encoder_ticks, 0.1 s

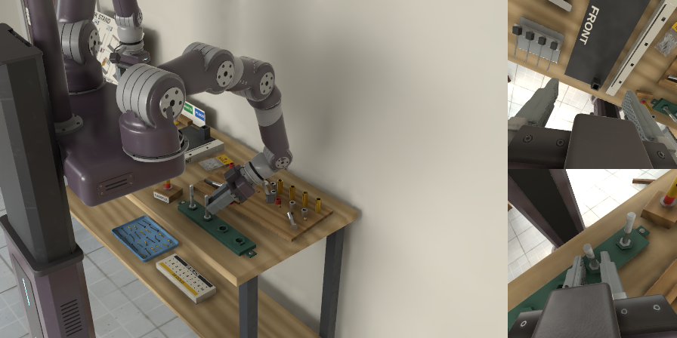R joints -15 88 16 60 -146 -66 12, 303 -3 805, -72 34 -61, 43 90 -1, 25. L joints 42 30 26 106 0 18 -23, 319 423 982, 0 0 -100, 34 -94 0, 94. Torso joints 832. Base. Camera -435 -1180 1749, 51 69 -52, 80 -60 0
1876,3048,2227,2726,391,1296,2189,25,2529,2387,2344,3255,2052,2255,1787,94,832,0,0,2048

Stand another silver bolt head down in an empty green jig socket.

1886,3025,2225,2739,379,1284,2193,25,2528,2387,2344,3255,2052,2254,1787,94,832,0,0,2048
